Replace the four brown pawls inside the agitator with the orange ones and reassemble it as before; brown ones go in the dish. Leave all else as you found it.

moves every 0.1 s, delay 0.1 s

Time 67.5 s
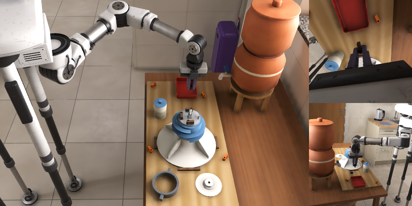C545 R542738509500600500600500499012e462669549

R486531528
R491522517
R495515509
R498508503
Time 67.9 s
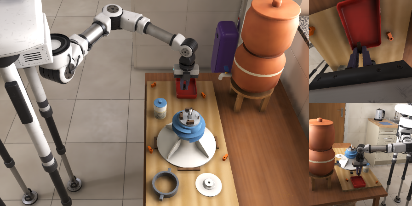C545 R537751521500600500600500499012e455677555

hold
R500500500
hold
hold
R501507501
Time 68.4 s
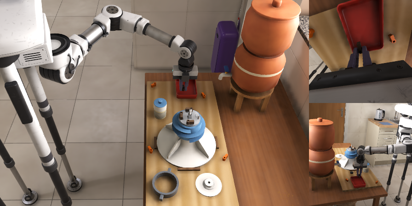C545 R536753522500600500600500499012e454677555

R502514501
R502519501
R502518500
R500514500
